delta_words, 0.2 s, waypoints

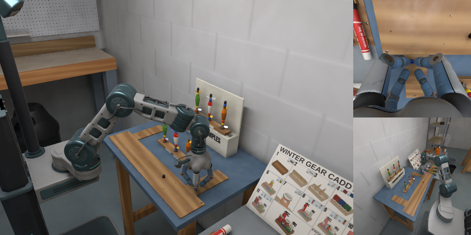R 88 735 813, 0 100 0, 17 0 99, 23, tips 0 -21 157, 21 0 157, 0 21 158, -21 0 158. Base. Camera 784, 0 47 88, 100 -1 0

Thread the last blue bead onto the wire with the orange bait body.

R down 19 away 1 ccw 1 open 1t500500500i500500500m500501499r500500500
